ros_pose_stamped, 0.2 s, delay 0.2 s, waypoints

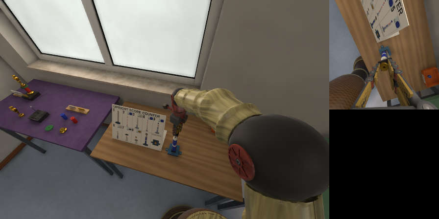R 437 372 313, 0 0 -100, 100 -8 0, 26. Camera 43 235 995, 57 31 -76, 48 -88 0
pose: {position: {x: 0.4374, y: 0.3716, z: 0.3131}, orientation: {x: -0.736, y: -0.677, z: 0.001, w: 0.001}}
gripper: {position: 0.0257}

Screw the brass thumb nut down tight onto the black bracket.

pose: {position: {x: 0.4384, y: 0.3698, z: 0.3131}, orientation: {x: -0.878, y: -0.479, z: 0.000, w: -0.002}}
gripper: {position: 0.0349}
